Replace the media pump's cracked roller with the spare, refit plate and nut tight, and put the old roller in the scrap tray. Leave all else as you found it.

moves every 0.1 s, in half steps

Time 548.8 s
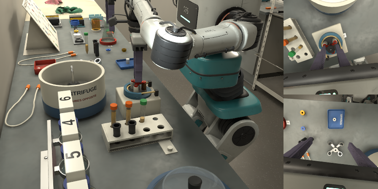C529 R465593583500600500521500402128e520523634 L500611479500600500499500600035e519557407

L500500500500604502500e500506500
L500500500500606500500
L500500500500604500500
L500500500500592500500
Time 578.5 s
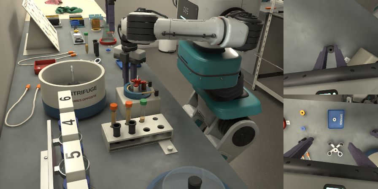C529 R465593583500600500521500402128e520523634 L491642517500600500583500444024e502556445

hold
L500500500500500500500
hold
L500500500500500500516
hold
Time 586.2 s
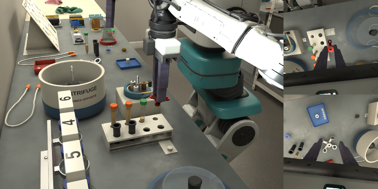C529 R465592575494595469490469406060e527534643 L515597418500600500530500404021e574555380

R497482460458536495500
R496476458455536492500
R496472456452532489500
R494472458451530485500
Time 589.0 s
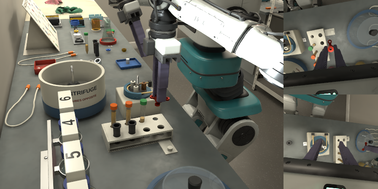C529 R507591479533590471517464408060e477555569 L515597418500600500530500404021e574554380

R506528499525492529500e514440445
R500524500521492528500e516448453
R495522503518494527500e518452461
R493518504518496523500e517460467
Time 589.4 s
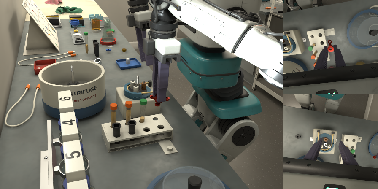C529 R507596479514598489527486405060e480543558 L515597418500600500530500404021e574555380

R491514504515498519500e516466472
R491510504510498516500e513474478
R493506504507498513500e511480485
R495504503506500509500e508486490
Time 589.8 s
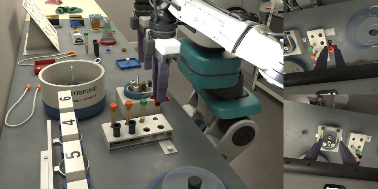C529 R506599480503600498530497405060e483537553 L515597418500600500530500404021e574555380

hold
hold
R500516500500500500489
R500532500500500500471
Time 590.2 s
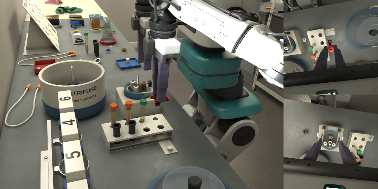C529 R505599480500600500529500404060e483537552 L515597418500600500530500404021e574555380

R502550500
R500562500
R500562500
R500554500
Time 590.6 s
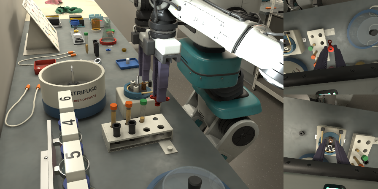C529 R505613480500600500529500404031e482543552 L515597418500600500530500404021e574555380

R500542500
R500530500
R500516502
hold
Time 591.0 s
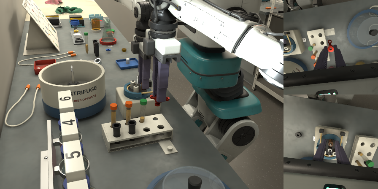C529 R505619480500600500529500404031e481547551 L515597418500600500530500404021e574555380

hold
R500498498500500500478
hold
R500500500
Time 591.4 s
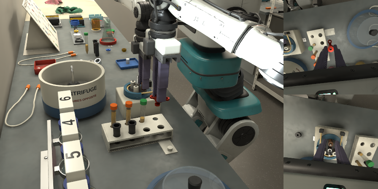C529 R505619480500600500529500404029e481547551 L515597418500600500530500404021e574555380

hold
hold
hold
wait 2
R500486500
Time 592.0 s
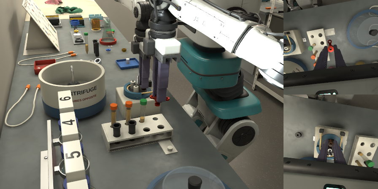C529 R505619480500600500529500404017e481547551 L515597418500600500530500404021e574555380

R500470500
R500456500
R500448500
R500442500
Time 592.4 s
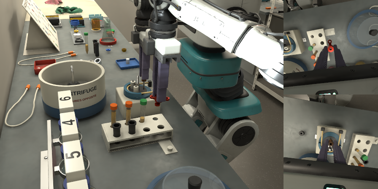C529 R505609480500600500529500404017e482542552 L515597418500600500530500404021e574555380

R499442502
R482444521
R464450541e495474548
R447464562
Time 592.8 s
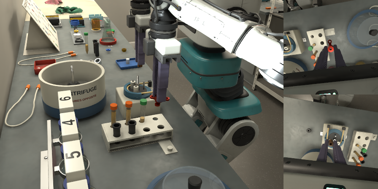C529 R500597486500600500529500404017e482537558 L515597418500600500530500404021e574555380

R435478575
R430490580
R429496582
R429498582
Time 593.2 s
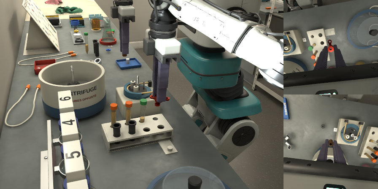C529 R484595504500600499529499404017e479538576 L515597418500600501530500404021e575555380

R430500580
R428502578
R423500575500502502500e511506567
R418500570499504504500
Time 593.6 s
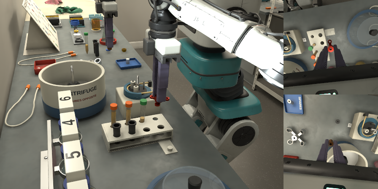C529 R468595521500600499529499404017e481541593 L515597418500600500530500404021e575555380

R414500565499506506500
R409500560500508508500
R405500553498510511500
R403500549499512513500
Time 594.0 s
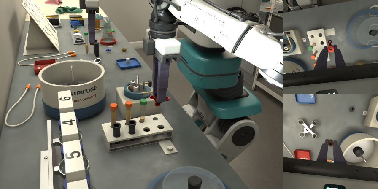C529 R451595533495600498524499403017e483544602 L515597418500600500530500404021e574555380

R401500550499512513500
R400500548499512513500
R400500548499514513500
R400498546499514513500
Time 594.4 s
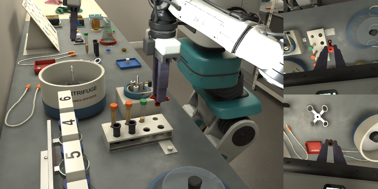C529 R426595545486599498513500401017e483545603 L515597418500600500530500404021e574555380

R402498545499512513500
R402502545499512513500
R400506546501512512500
R402520545501512512500
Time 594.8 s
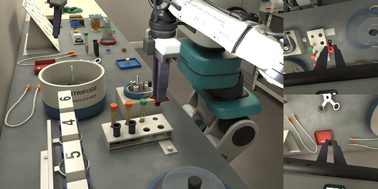C529 R405596556478598499504500400017e481546598 L515597418500600500530500404021e574555380

R409538542501512512500
R422560535501510512500
R438578527500506510500
R458588516500504508500
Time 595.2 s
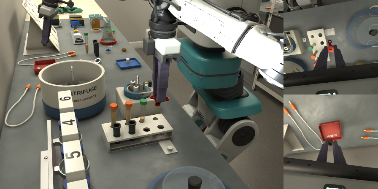C529 R390611564472596501497500400017e478552591 L515597418500600500530500404021e574555380

R475588508
R488568501
R495542497
R500518498
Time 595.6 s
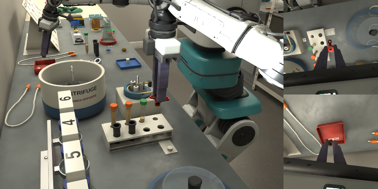C529 R387623564471596501497500400017e478559590 L515597418500600500530500404021e574555380

hold
R502500500500502500500
hold
hold
